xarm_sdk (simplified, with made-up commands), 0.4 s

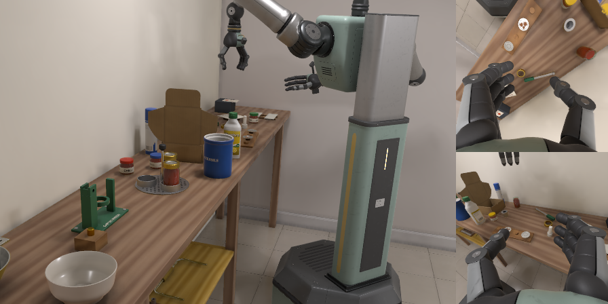R 453 -7 224, 30 93 -20, 95 -31 0, 78, tips 0 -49 145, 23 47 146, 0 47 147, -23 47 146. L 477 304 323, 0 0 -100, 7 100 0, 61, tips 0 40 145, 23 -39 146, 0 -39 147, -23 -39 146. Base. Camera -1391 1380 590, 83 -48 -29, -49 -87 4
right.set_servo_cartesian([453.4, -6.6, 224.3, 178.6, -78.4, 73.4])
right.set_gripper_position(527)
right.move_thumb(0.0, -49.2, 145.2)
right.move_index(23.0, 47.1, 146.4)
right.move_middle(0.0, 46.7, 146.6)
right.move_ring(-23.0, 46.9, 146.4)
left.set_servo_cartesian([476.7, 304.4, 323.1, 179.9, -0.2, 175.9])
left.set_gripper_position(412)
left.move_thumb(0.0, 40.1, 144.6)
left.move_index(23.0, -38.6, 146.3)
left.move_middle(0.0, -38.7, 146.8)
left.move_ring(-23.0, -38.8, 146.4)
base.move(0.0, 0.0, 0.0)

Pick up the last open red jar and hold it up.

right.set_servo_cartesian([453.5, -5.7, 224.2, 178.4, -78.4, 73.6])
right.set_gripper_position(531)
right.move_thumb(0.0, -49.9, 145.3)
right.move_index(23.0, 47.5, 146.4)
right.move_middle(0.0, 47.1, 146.6)
right.move_ring(-23.0, 47.2, 146.4)
left.set_servo_cartesian([483.0, 390.3, 263.3, 179.9, -0.2, 176.0])
left.set_gripper_position(413)
left.move_thumb(0.0, 40.3, 144.6)
left.move_index(23.0, -38.3, 146.3)
left.move_middle(0.0, -39.2, 146.8)
left.move_ring(-23.0, -39.3, 146.4)
base.move(0.0, 0.1, 0.0)
